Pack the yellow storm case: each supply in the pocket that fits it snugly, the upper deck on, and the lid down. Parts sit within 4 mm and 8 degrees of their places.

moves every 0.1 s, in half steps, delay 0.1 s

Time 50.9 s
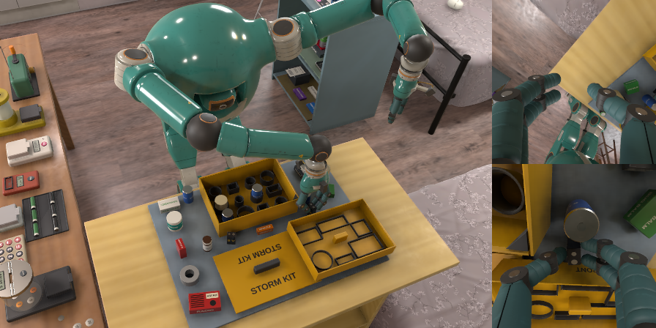C550 R552786448506600492583500556015t500483646i512516647m488516647e476711448 L612742501500600500452500412032t500525646i512476647m488476647e605692575

Rt500503498i500498499m500498499
Rt500509496i500494497m500494497
Rt500516493i500490495m500490495
Rt500516493i500488495m500488495
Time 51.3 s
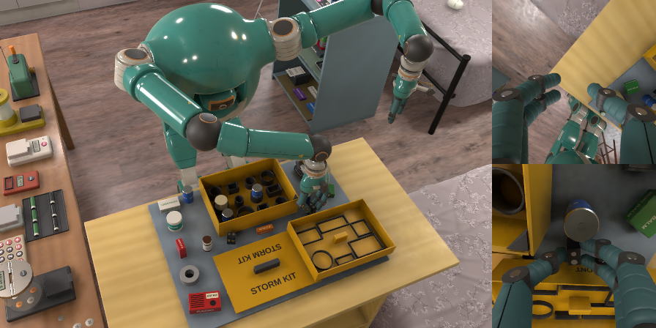C550 R552786448506600492583500556012t500485645i512514646m488514646e476711448 L612742501500600500452500412032t500525646i512476647m488476647e605692575

Rt500516493
R502496501500502500500
R503484503500514500500
R508472507502528501500
R514468512502532501500
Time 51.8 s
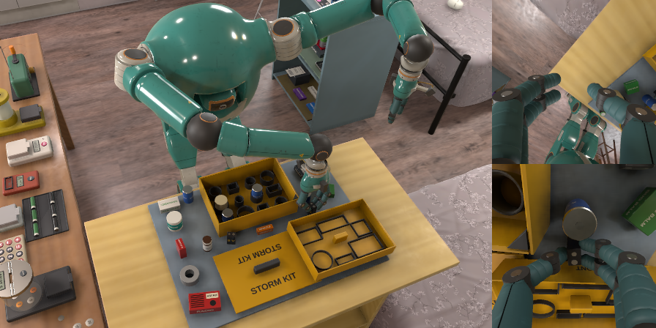C550 R552783448505600492587500549011t500486645i512514646m488514646e477710449 L612742501500600500452500412032t500525646i512476647m488476647e605692575

R519470517500534500500e521478524
R522476520500534500500
R525480523500534500500
R526490526500534500500
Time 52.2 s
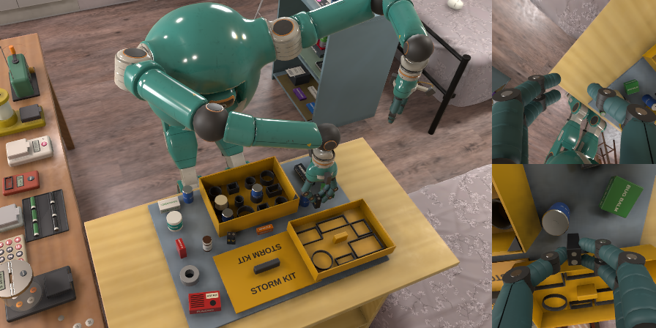C550 R556778451503600491596500528011t500486645i512514646m488514646e481707454 L612742501500600500452500412032t500525646i512476647m488476647e605691575

R527500524500534500500
R524514521500534500500
R519526517500534500500
R513534512498534499500
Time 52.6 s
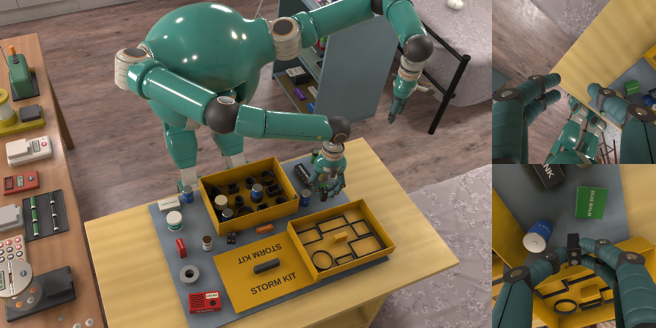C550 R562778457500600491600500502011t500486645i512514646m488514646e488709462 L612742501500600500452500412032t500525646i512476647m488476647e605691575

R506536507498530499500
R501528503500518500500
R500518500
R501508498
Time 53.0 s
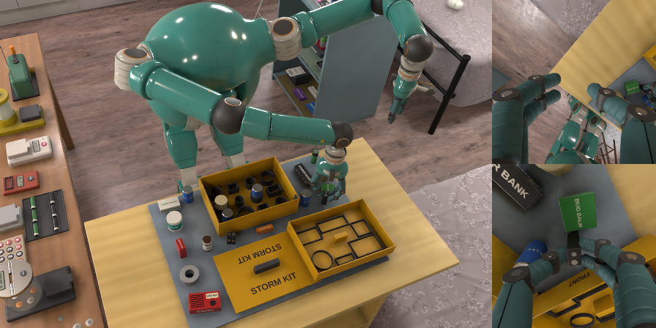C550 R563785458498600491598500481011t500486645i512514646m488514646e491714466 L612742501500600500452500412032t500525646i512476647m488476647e605691575

hold
hold
Rt500512495i500491497m500491497
Rt500504499i500497499m500497499
Rt500499500i500501500m500501500
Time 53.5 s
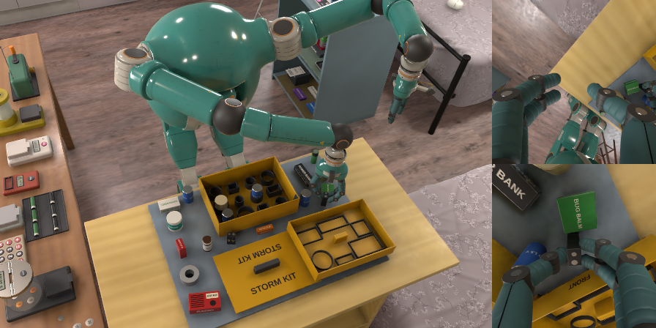C550 R563786458498600491598500481011t500486645i512514646m488514646e491715466 L612742501500600500452500412032t500525646i512476647m488476647e605691575

Rt500498500i500502500m500502500
Rt500497500i500503500m500503500
Rt500496500i500504500m500504500
Rt500493500i500506500m500506500
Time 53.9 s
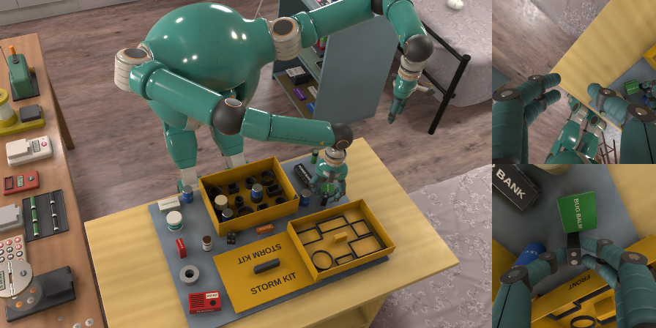C550 R563786458498600491598500481018t500482646i512517646m488517646e491715466 L612742501500600500452500412032t500525646i512476647m488476647e605691575

Ri500506500m500506500
Ri500504500
hold
hold
R500492500
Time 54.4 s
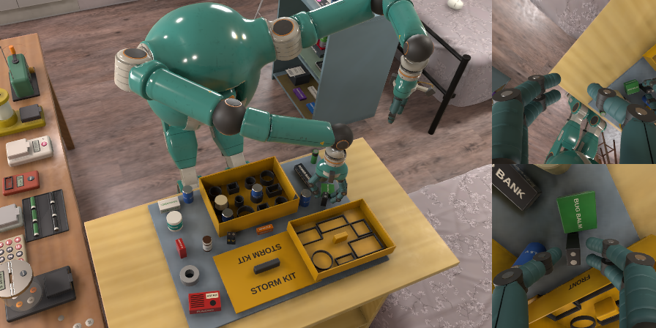C550 R563786458498600491598500481029t500476646i512523646m488523646e491715466 L612742501500600500452500412032t500525646i512476647m488476647e605691575

R500486500500498500500
R500484500501486503500
R500484500501470503500
R500482500503464503500e498482499
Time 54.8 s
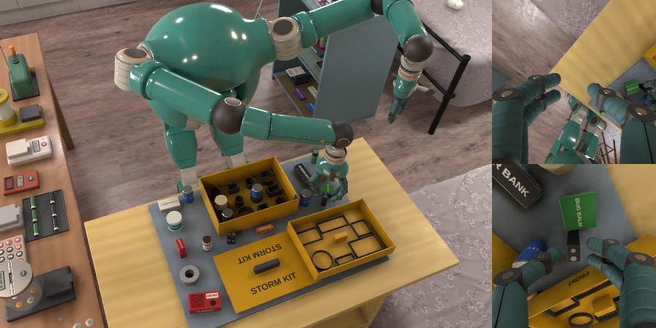C550 R563783458498600491599501489030t500476646i512523646m488523646e491713466 L612742501500600500452500412032t500525646i512476647m488476647e605691575

R501482498503464503500e498488499
R501484498503464503500e496494498
R500484500504462502500
R500482500502462501500
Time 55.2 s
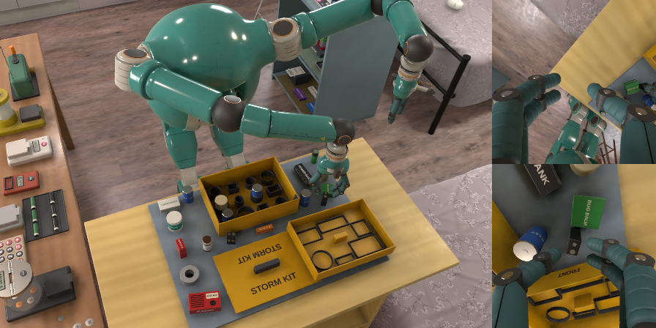C550 R563780458498600493599503514030t500476646i512523646m488523646e491711466 L612742501500600500452500412032t500525646i512476647m488476647e605692575

R500484500501464503500
R500484500503464503500
R500484500504462502500
R499484497502462501500
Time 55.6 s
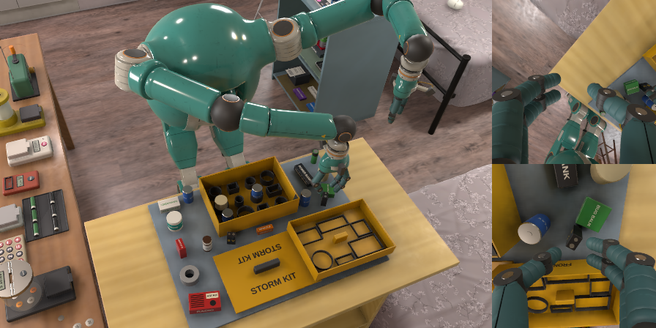C550 R564776458499600495589504545030t500476646i512523646m488523646e490710464 L612742501500600500452500412032t500525646i512476647m488476647e605692575

R499484497502464501500
R500484500504464502500
R500484500504464502500
R502488501502464501500e501490503
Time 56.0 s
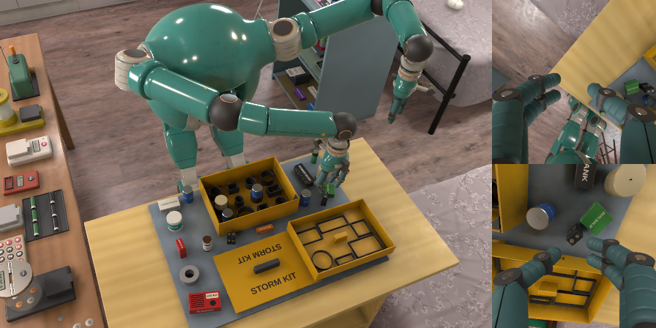C550 R563772458499600496576503565030t500476646i512523646m488523646e489709464 L612742501500600500452500412032t500525646i512476647m488476647e605692575

R500492500502462501500
R500502500502462501500
R501512498502464501500
R500516500502464501500
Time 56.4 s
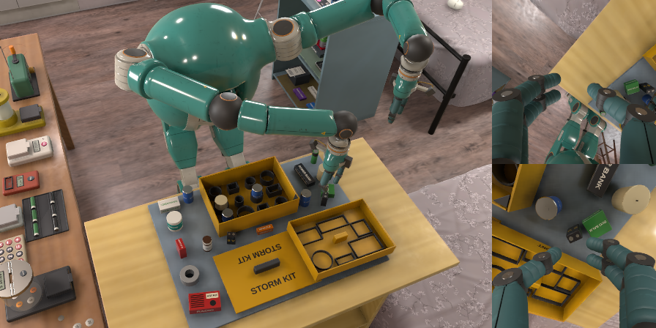C550 R563771458500600498554502584030t500476646i512523646m488523646e489708464 L612742501500600500452500412032t500525646i512476647m488476647e605692575

R500518500502462501500
R500516500503462499500
R500516500503466499500
R500510500500480500500
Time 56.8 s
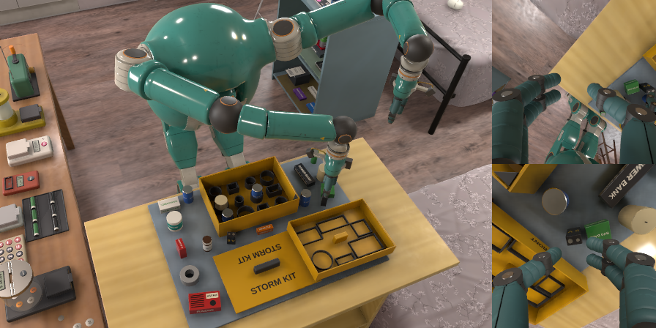C550 R564775458500600500525500597030t500476646i512523646m488523646e489711463 L612742501500600500452500412032t500525646i512476647m488476647e605692575

hold
hold
R500500500500500500500
hold
R498502499
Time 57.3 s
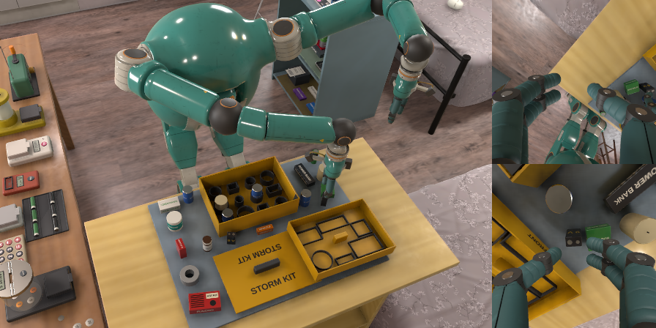C550 R564776458500600500519500598030t500476646i512523646m488523646e489712463 L612742501500600500452500412032t500525646i512476647m488476647e605692575

R498514499502500501500
R497526497502502501500
R498532499
R498532499
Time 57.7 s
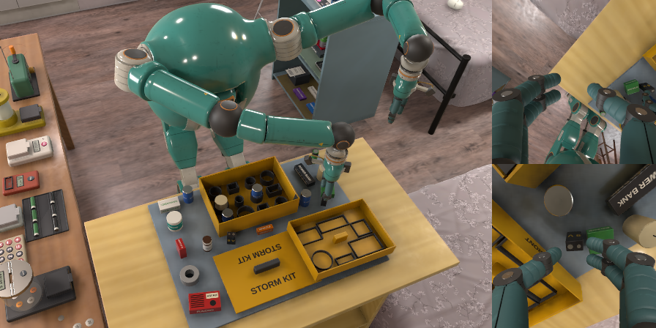C550 R563780458500600501520499598030t500476646i512523646m488523646e489715463 L612742501500600500452500412032t500525646i512476647m488476647e605692575

R500528500
R500520500
R500510500
hold
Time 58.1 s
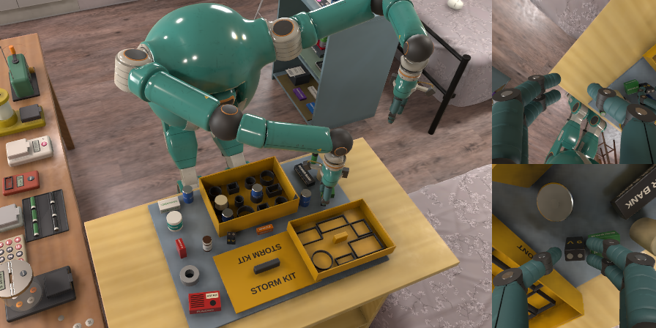C550 R563785458500600501520499598030t500476646i512523646m488523646e489717463 L612742501500600500452500412032t500525646i512476647m488476647e605692575

R500500500
hold
Rt500504500i500496500m500496500
Rt500505500i500495500
Rt500505500m500496500
Rt500505500i500495500m500495500
Rt500501500i500499500m500499500
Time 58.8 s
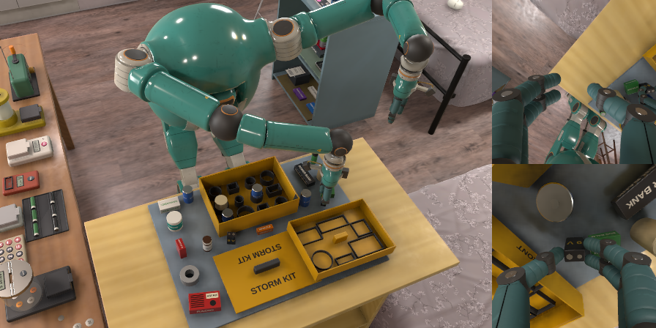C550 R563785458500600501520499598022t500480646i512519647m488520646e489717463 L612742501500600500452500412032t500525646i512476647m488476647e605692575

Rt500506498i500496499m500496499
Rt500512495i500491497m500492497
Rt500517493i500488495m500488495
Rt500515493i500488495
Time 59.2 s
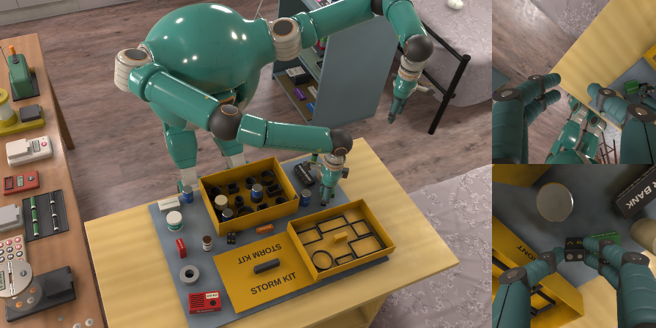C550 R563785458500600501520499598019t500482645i512518647m488519647e489717463 L612742501500600500452500412032t500525646i512476647m488476647e605692575

Rt500515494i500487496m500487496
R500496500500502500500i500488496e504490502
R500480500500516500500
R496460498500530500500
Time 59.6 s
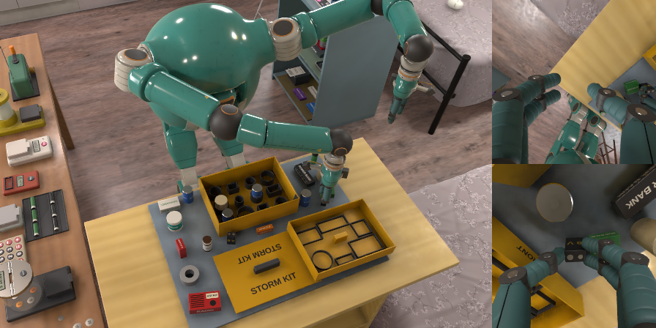C550 R563784458500600501522499598018t500483645i512517646m488518646e489715463 L612742501500600500452500412032t500525646i512476647m488476647e605692575

R486436497502536501500
R470416494502536501500
R448420490500536500500e447436444
R428436486500538500500
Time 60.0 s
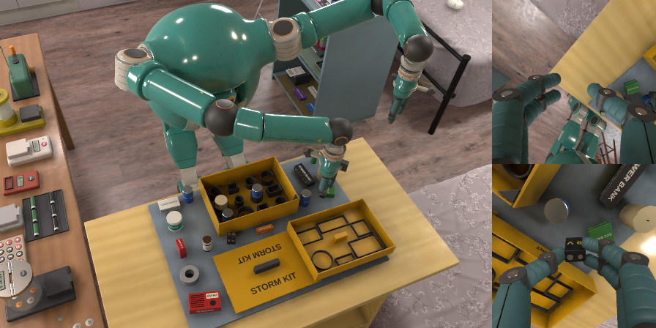C550 R560772457500600501544499590018t500483645i512517646m488518646e485708458 L612742501500600500452500412032t500525646i512476647m488476647e605692575

R413462481502538501500
R403486479502536501500
R401508479502536501500e409482443
R401522479501538503500
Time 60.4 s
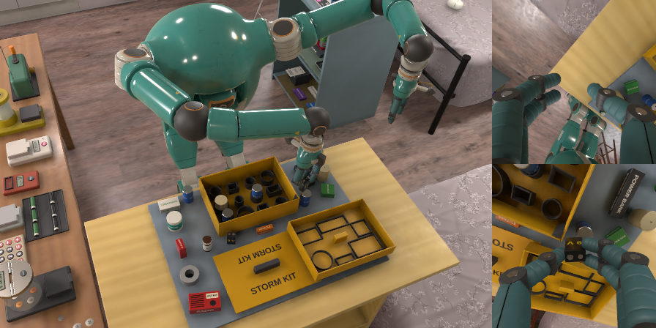C550 R539762453501600501570499572018t500483645i512517646m488518646e462697441 L612742501500600500452500412032t500525646i512476647m488476647e605692575

R406534481501538503500
R418540484500536500500
R441540486500536500500
R464536492502534501500
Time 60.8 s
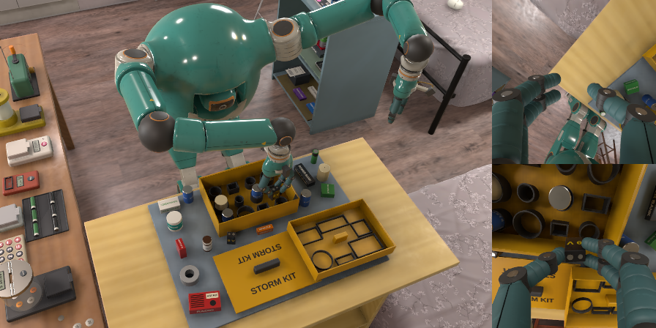C550 R519770449501600500587499549018t500483645i512517646m488518646e446699433 L612742501500600500452500412032t500525646i512476647m488476647e605692575

R484520498501522503500
R496506498
hold
hold
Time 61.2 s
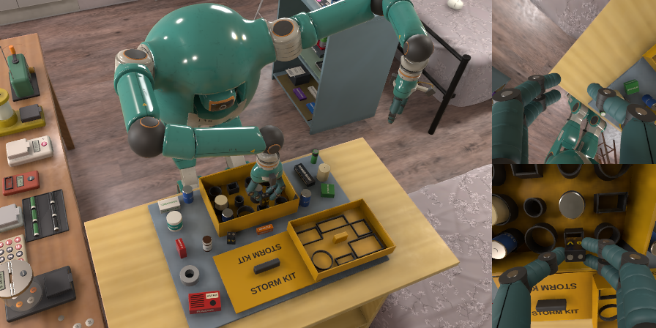C550 R516774448500600501593500537018t500483645i512517646m488518646e445700433 L612742501500600500452500412032t500525646i512476647m488476647e605692575

R498510499500496496500
R498520499499494493500e487502495
R497520501
R500516500499498497500
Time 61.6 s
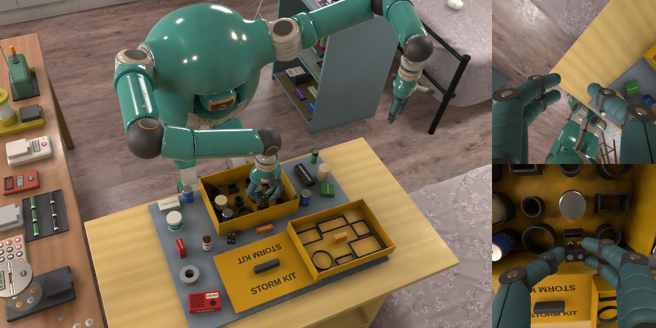C550 R516777448502600500592498539018t500483645i512517646m488518646e443701432 L612742501500600500452500412032t500525646i512476647m488476647e605692575

R500520500
R500524500
R500524500
R500524500
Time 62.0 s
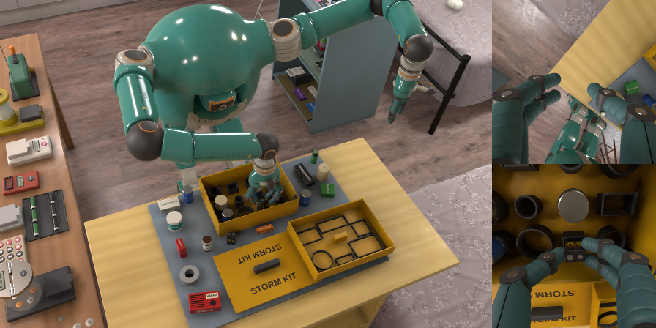C550 R516780448503600500592497540018t500483645i512517646m488518646e443703432 L612742501500600500452500412032t500525646i512476647m488476647e605692575

R500524500
R500522500
hold
R499510502
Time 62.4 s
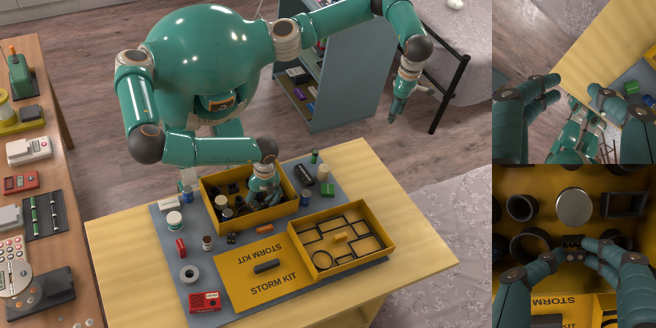C550 R516784448504600500592497540018t500483645i512517646m488518646e444705432 L612742501500600500452500412032t500525646i512476647m488476647e605692575

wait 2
R500504500t500507498i500494498m500493498
R500500500t500499500i500499500m500499500
Rt500499500i500501500m500501500
R499498502t500498500i500503500m500503500
R499478502498502499500t500497500i500504500m500504500
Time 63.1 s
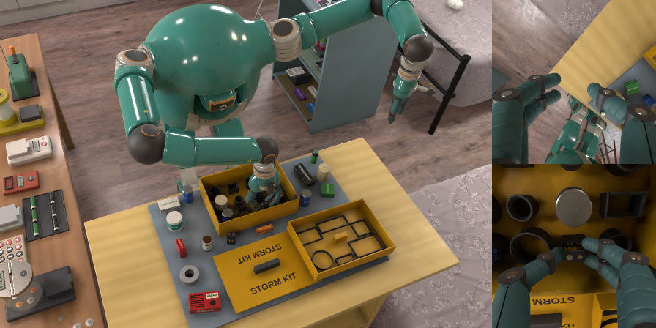C550 R516784448503600500592497540021t500481645i512518646m488519647e444705432 L612742501500600500452500412032t500525646i512476647m488476647e605692575

R494454500496502498500t500492500i500508500m500508500
R470442494494500500500t500488500i500512500m500511500
R440444488494500500500t500490500e441450497
R420456484494502498500m500505500e417456496
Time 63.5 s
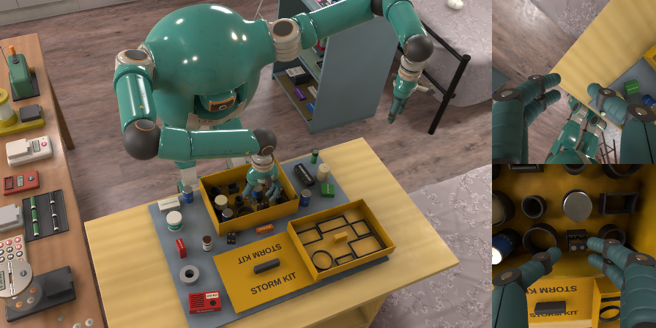C550 R511774447504600496592498539040t500471645i512528646m488529647e436697431 L612742501500600500452500412032t500525646i512476647m488476647e605692575

R410472482494502498500
R404486482496502500500t500499500
R404490482496500500500
R402498481494500500500
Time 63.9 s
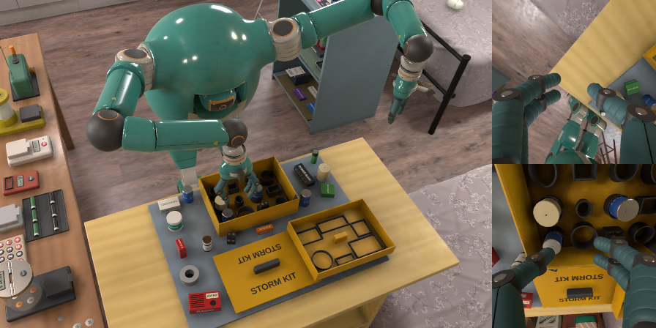C550 R491768443506600492592498538047t500468645i512532646m488532647e414693431 L612742501500600500452500412032t500525646i512476647m488476647e605692575

R404502482494502500500e403496521
R404506482494502500500e402494529
R404508482494500500500
R405512483496500500500
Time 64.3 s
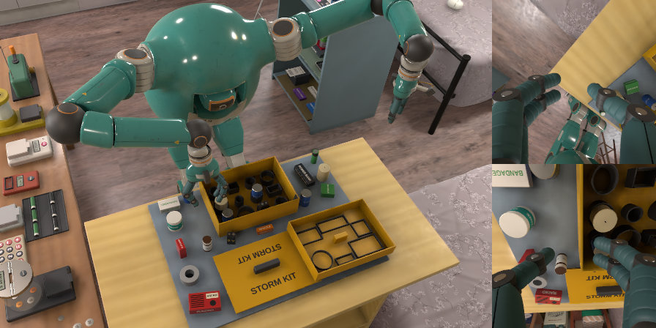C550 R472769439507599487593499538047t500467645i512532646m488532647e397693436 L612742501500600500452500412032t500525646i512476647m488476647e605692575

R412518483496502500500
R432522487494502500500
R456522491494502500500
R478514495
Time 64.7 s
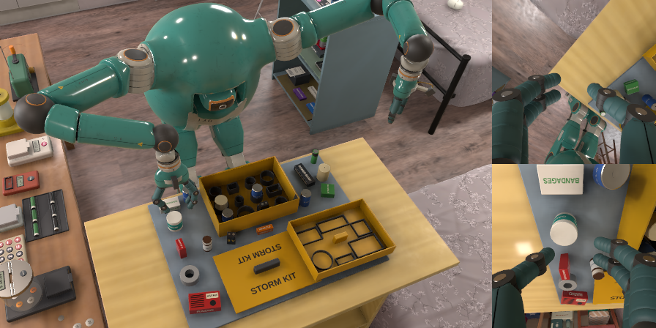C550 R454772436507598483593499537047t500467645i512532646m488532647e378695445 L612742501500600500452500412032t500525646i512476647m488476647e605692575

R494504500499500502500
hold
hold
R503516499
